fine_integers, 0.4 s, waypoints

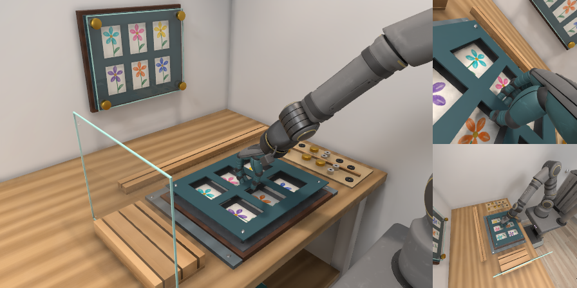R 469 29 48, 0 1 -100, 100 -1 0, 18, tips 13 23 105, 18 53 106, 3 54 105. Base. Camera 7 580 511, 64 -62 -45, -68 -73 2
46900,2913,4750,-22207,-22072,-128,1817,1274,2299,10465,1818,5347,10567,349,5405,10521,0,0,0

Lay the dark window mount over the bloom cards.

46910,2868,3544,-22194,-22042,-320,343,1377,3801,10063,1750,4364,10270,366,4921,10341,-1,2,4
